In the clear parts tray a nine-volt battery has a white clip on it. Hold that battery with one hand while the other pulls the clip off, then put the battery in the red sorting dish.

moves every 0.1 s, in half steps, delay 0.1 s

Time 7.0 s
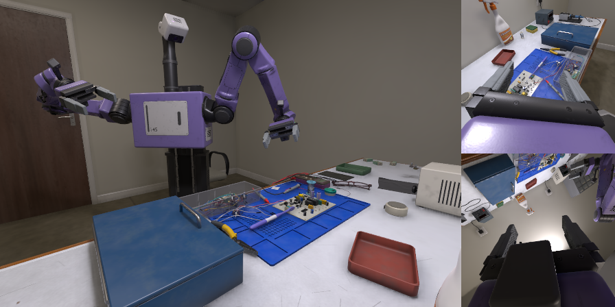C510 R399490418588534468544461581094e298484500 L541523429472535411412528539094e513439447

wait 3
Re499508497
R504502502497498501460 L502502495498498499465
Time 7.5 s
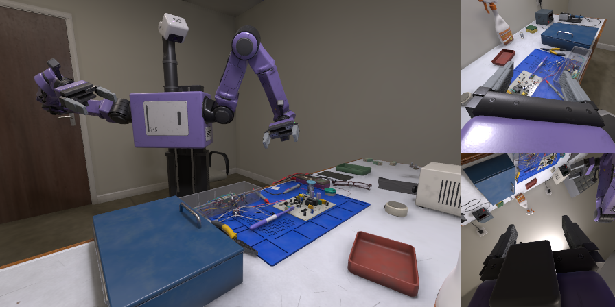C510 R399490418588534468544461581094e298484500 L541523429472535411412528539094e513439447

R516508503491496505460 L505510480495494498500
R532518506484492510465 L510520458491488496500
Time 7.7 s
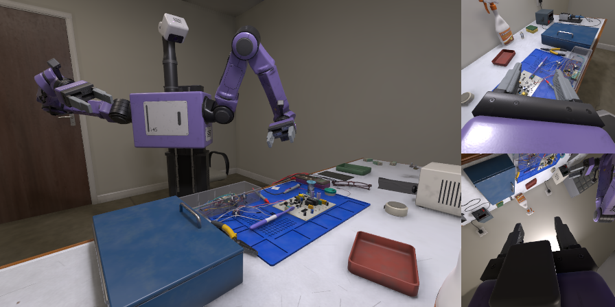C510 R399490418588534468544462581054e298485500 L541523429472534410412528538059e513439447

R553528509475486517500 L519536430484478493500
R566536510466482522500 L524546403479468488500
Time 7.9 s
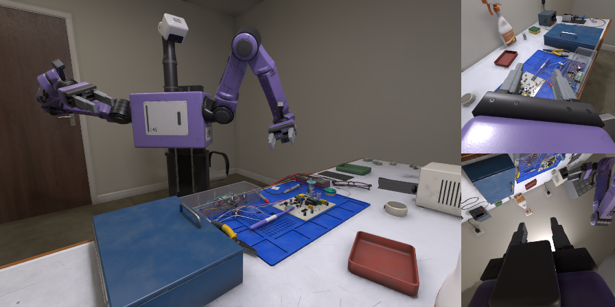C510 R402492419588535469543467584034e299485499 L542524425475532409411530534059e514440446

R576542513461480524500 L524554386475460487500
R577544513460480526500e516478441 L516552378475454487500
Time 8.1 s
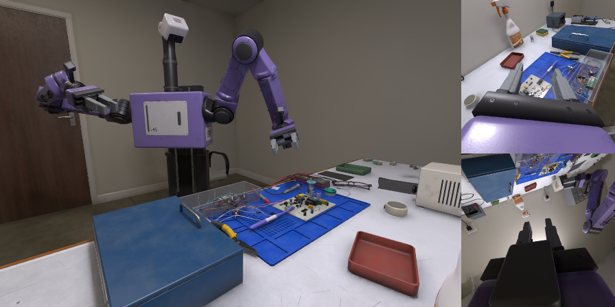C510 R407494419587538470540478589030e299483495 L544528417484527405410535525059e515443442

R578544516458480525500e522472437 L503546378477450487500e462542448
R578544516458478525500e527464436 L486534381481446489500e450520464
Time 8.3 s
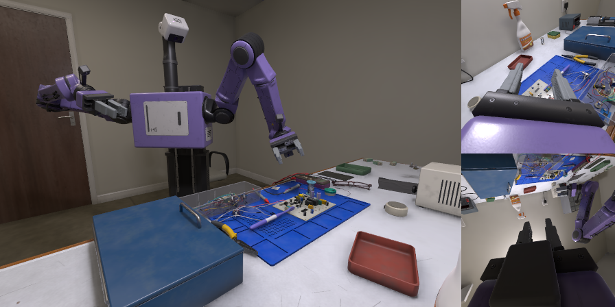C510 R414498420586541470536491593030e301481491 L546532407497520402409539511059e513448437

R578544516458478525500e534452434 L468522387486444492500e450492490
R577544515460478526500e543440434 L452512394494442499500
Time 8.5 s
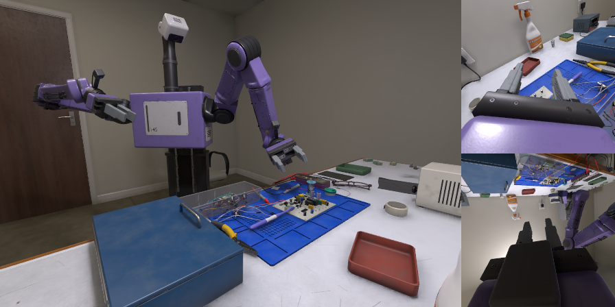C510 R420502422585543470531505595030e303478486 L545535398512515402410543495059e510451433

R577544515460480526500 L436506405500442509500
R577542513460480526500 L424504421510446518500
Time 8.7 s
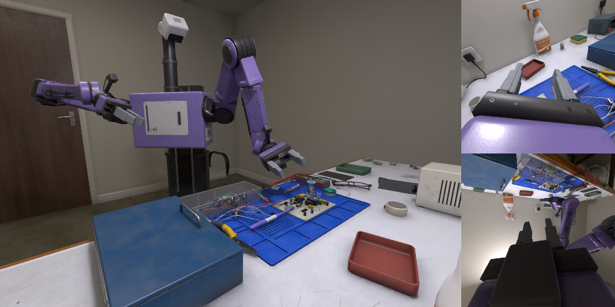C510 R425504422584545471526514596030e306474480 L542536391524512404411543484059e506449433

R576540513461480524500 L420506444516452527500
R571540513462480525500e585412449 L424506463521458532500
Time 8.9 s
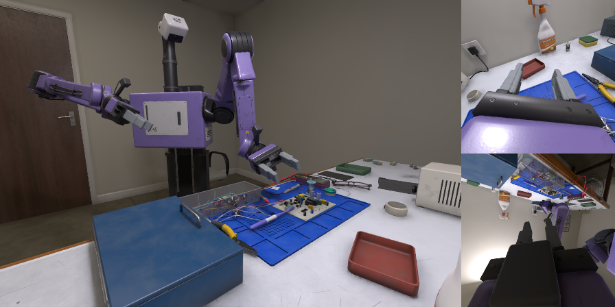C510 R433509424582548470517530594030e311467475 L535536382541515410414539467059e505445436

R570542515462480525500 L430508481525464538500
R573542514461480524500 L432510495527468541500
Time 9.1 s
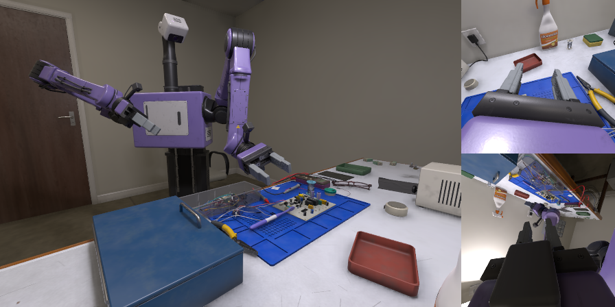C510 R439512425581551469509540591030e318459471 L529537379550524417415533459059e507442440

R576542513459480523500 L435512508532472545500
R579540510459480523500 L441512519534476546500
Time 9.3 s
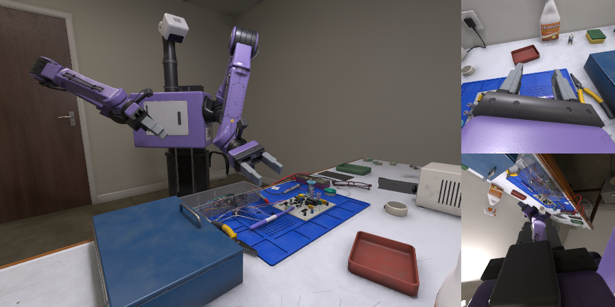C510 R444516426579553469501550587030e324457465 L523538379553536423415527454059e510440444

R578538512458480525500 L445512528536480545500
R580538512458478525500 L450512537536484545500
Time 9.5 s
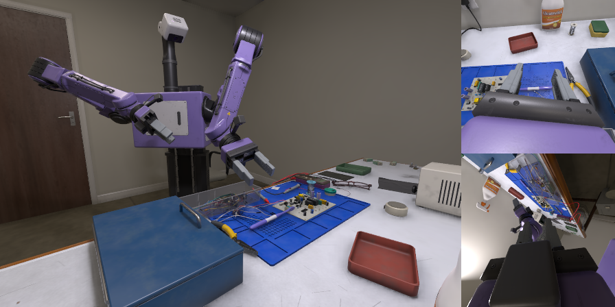C510 R451519427577554467492559580030e329459458 L518539380553550431416521451059e515438448

R580540512458478525500 L451512544536486545500
R578542512458478525500 L452512548536488545500
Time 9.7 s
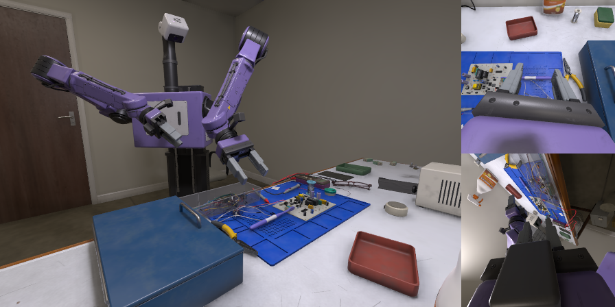C510 R457522428575556465483568572030e336459453 L514540383549563439416515449059e520438452

R578542512458480525500 L454512554537488543500
R576540513458480525500 L455512559538490542500
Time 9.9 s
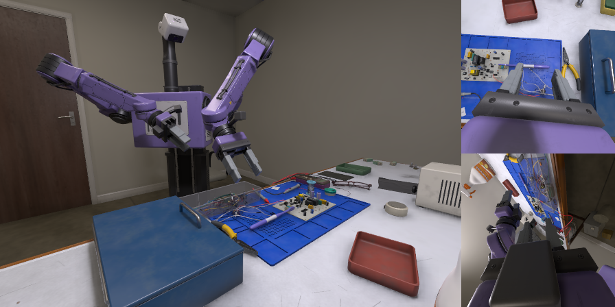C510 R463526429574557463474574562030e345459449 L510541387542574447416510447059e525438456

R571536513461482522500 L462510559538492537500
R563534511467482520500 L467510558535494534500e564536529
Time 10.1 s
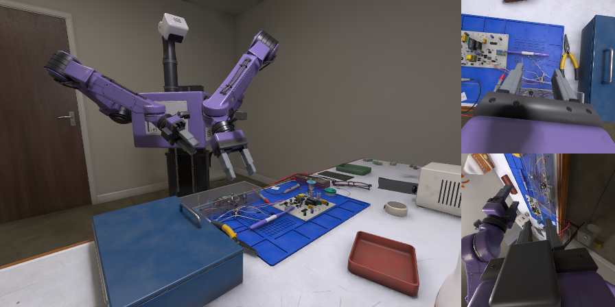C510 R470529430572557460466579552030e355458446 L507541391534583456416505446059e530439460

R553530509470486517500 L470508557534494531500e602588522
R546524506475488515500 L469512563536494532500e627636516
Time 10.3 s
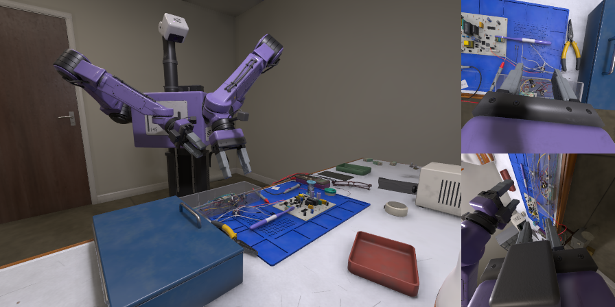C510 R475532431571557458459581542030e363457445 L504542396526590465417503445059e535441463

R537518506481490513500 L468516571540492534500e623658515
R525512503 L470526576544494533500e590642510
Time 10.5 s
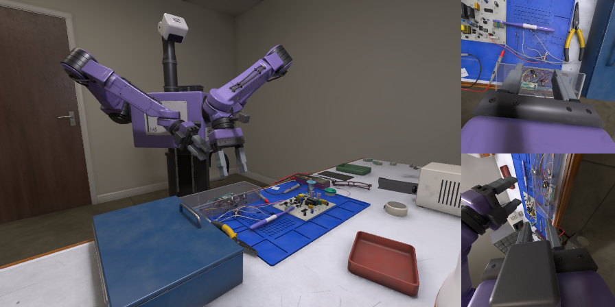C510 R478534431570557457454582535030e370456445 L501543401519595474417501444059e544450465

R510506502494496504500 L470536574543494531500e561620506
L474552563535496525500e541602501
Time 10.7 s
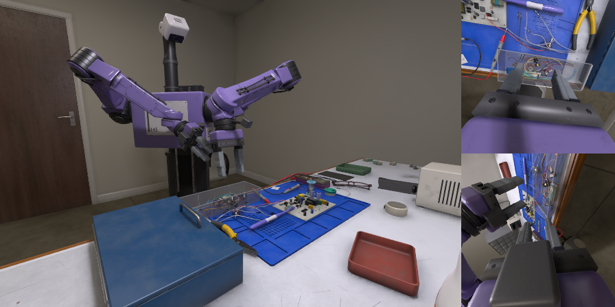C510 R481535432569558456452582531030e374455446 L499545407510599486418500442059e553463466

L480562544526496516500e529590494
L490564526514498508500e520574494
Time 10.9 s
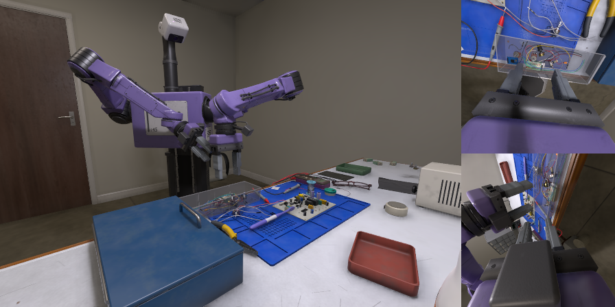C510 R481535432569557456452582531030e375455446 L496549412503600496419500441059e557472466

L497552512e510556492
L500532504e506536496
